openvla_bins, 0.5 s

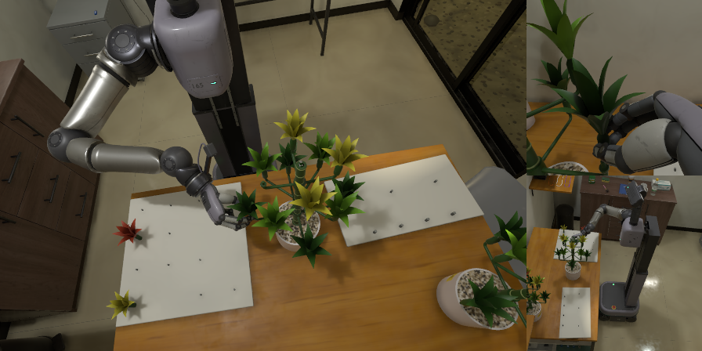R -33 88 606, 89 23 39, 0 86 -50, 6, tips 13 31 104, 20 50 105, 5 49 105, -9 36 47. Base. Camera 807, -9 -47 -88

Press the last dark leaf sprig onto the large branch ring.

130 128 131 129 129 128 0 128 128 128 128 128 128 128 128 128 128 128 128 128 128 128
